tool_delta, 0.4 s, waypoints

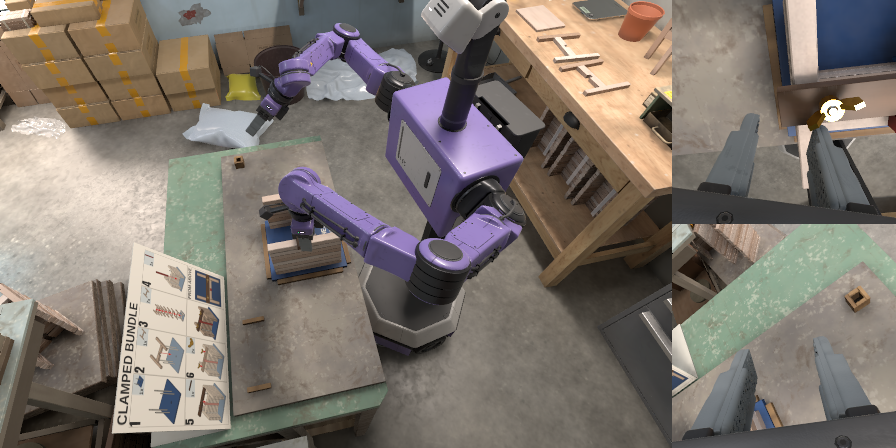R -258 757 862, -65 75 -11, 15 27 95, 48. L -90 826 509, -1 100 0, 9 0 100, 41. Base. Camera 1042, -2 83 56, 100 2 0

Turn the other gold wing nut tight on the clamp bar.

R500500501 L541492502501499461499 B500500500
